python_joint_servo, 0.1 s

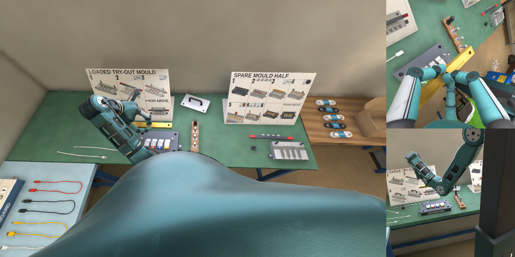R joints -32 28 105 -36 -111 165, 457 90 211, -15 -59 -80, -94 -16 30, 16, tips 0 -19 151, -8 -5 137, -17 10 151. Torso joints 768. Base. Camera 93 -15 793, 45 -11 -89, -24 -97 0
arm.servo_j([-0.554, 0.481, 1.827, -0.634, -1.944, 2.886])
arm.gripper.move(0.016)
arm.move_thumb(0.000, -0.019, 0.151)
arm.move_index(-0.008, -0.005, 0.137)
arm.move_middle(-0.017, 0.010, 0.151)
torso.move(0.768)
base.move(0.000, 0.000, 0.000)

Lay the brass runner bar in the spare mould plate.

arm.servo_j([-0.555, 0.486, 1.838, -0.637, -1.957, 2.878])
arm.gripper.move(0.001)
arm.move_thumb(0.000, 0.003, 0.140)
arm.move_index(-0.009, -0.004, 0.137)
arm.move_middle(0.013, -0.007, 0.130)
torso.move(0.743)
